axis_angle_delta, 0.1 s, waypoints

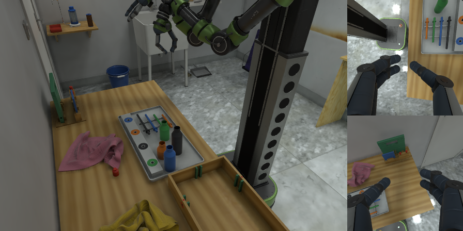R 530 -386 464, 69 -12 -71, -17 -99 0, 56, tips 0 -37 145, 12 36 147, -12 36 147. L 385 -210 333, -17 26 -95, 98 0 -18, 17, tips 0 17 146, 12 -17 146, -12 -17 146. Base. Camera 780 924 786, -28 -76 -58, -94 35 0

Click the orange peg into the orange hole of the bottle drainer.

right position: -0.3 -0.1 0.0; rotation: 0.57 -0.70 -0.43 0.2; gripper: 5.6; thumb: 0.0 0.0 0.0; index: 0.0 0.0 0.0; middle: 0.0 0.0 0.0
left position: -0.3 -0.1 0.0; rotation: -1.00 0.00 0.10 0.3; gripper: 1.8; thumb: 0.0 0.0 0.0; index: 0.0 0.0 0.0; middle: 0.0 0.0 0.0
base: 4.9 8.1 4.0
